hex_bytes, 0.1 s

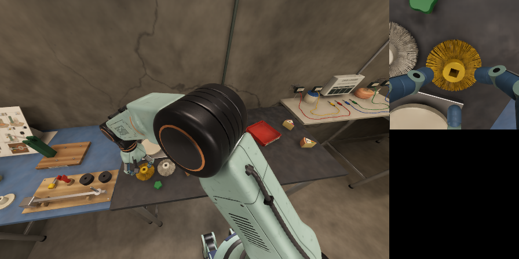R -247 555 287, 0 100 0, -100 0 5, 54, tips 0 -35 146, 30 17 146, -30 18 146. Base. Camera 628, 0 73 68, 100 0 0

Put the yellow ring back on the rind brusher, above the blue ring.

8017FF848800800800A1F8008237FF7E67F38008127F3800800800800
